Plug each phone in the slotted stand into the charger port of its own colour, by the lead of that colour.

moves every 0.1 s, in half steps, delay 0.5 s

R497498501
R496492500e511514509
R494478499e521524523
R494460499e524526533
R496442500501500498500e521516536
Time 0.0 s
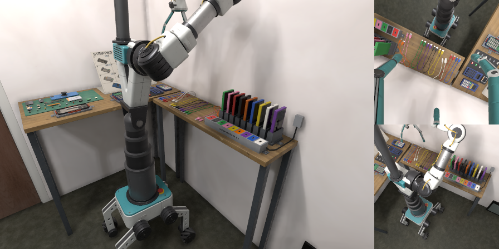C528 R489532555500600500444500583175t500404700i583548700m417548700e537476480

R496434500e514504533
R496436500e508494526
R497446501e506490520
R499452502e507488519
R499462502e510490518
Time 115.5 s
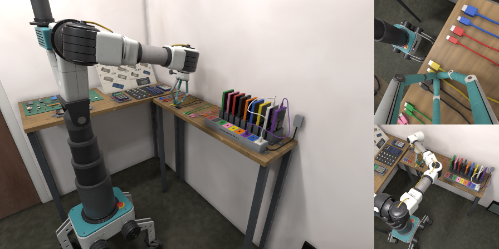C528 R483621552476595481574531559006t500490699i508504699m492505699e496541474

R466502478
R465502475500498500500
R467502476
R473502481498496499500m499499500
hold
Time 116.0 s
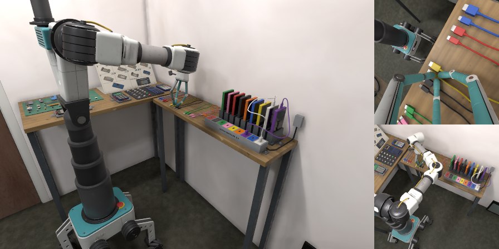C528 R481621551475595482576531558008t500490699i509506699m491506699e497540472

hold
Ri501499500
hold
Rm500499500
Ri501498500
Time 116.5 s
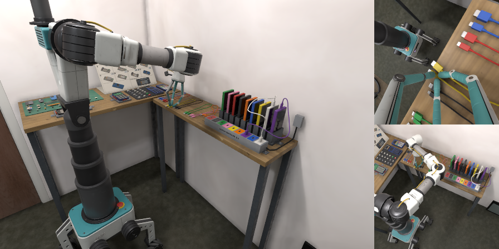C528 R476621547476595481575530558009t500489700i509506700m491506700e499541469

R493502497
R489502495
R486502492
R486502492i499500500m500498500
R487502490504500495500
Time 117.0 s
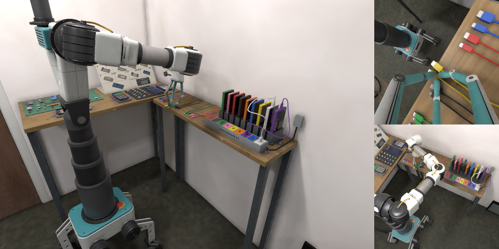C528 R475621547476595481575531558009t500490700i509506700m490506700e499541469

R486502492510500487500i499501500
R485502489516500479500i499501500m501499500
R485502489521500474500
R487502490521500472500t500500499m501500500e521494463
R486502492521500472500e518494466
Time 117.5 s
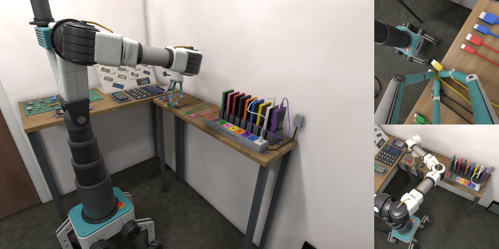C528 R474621546476595481575530559009t500489700i510504700m490505700e500541468

R488502492521500472500e516496470
R488500492521500472500t500502500m501500500
R490500493519500478500i497499499m504499499
Rt500507497i491495496m510495496
Rt500506497i491494496
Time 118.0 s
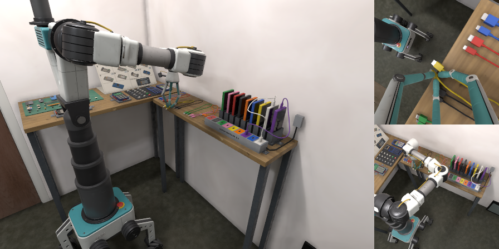C528 R473622545492599493578511561010t500488699i509505700m490505700e504540461

Rt500506498i491495497
R497498501501500498500
hold
hold
hold
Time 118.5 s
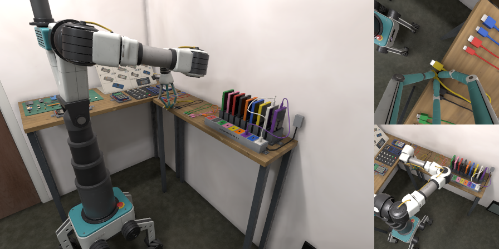C528 R472622544507600505578491561005t500490698i507504698m493504699e505541457

hold
hold
hold
hold
hold
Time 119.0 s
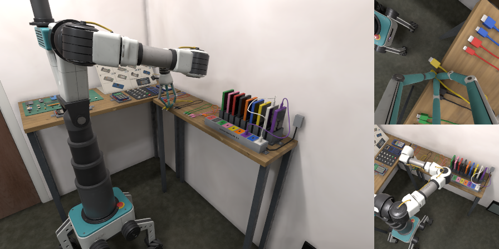C528 R472622544508600506578491561002t500490699i504503698m494503698e505541457

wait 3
R495496498
R486488492
R478474486
R473460481
R471446478
R468434479
R472436480
R480454486
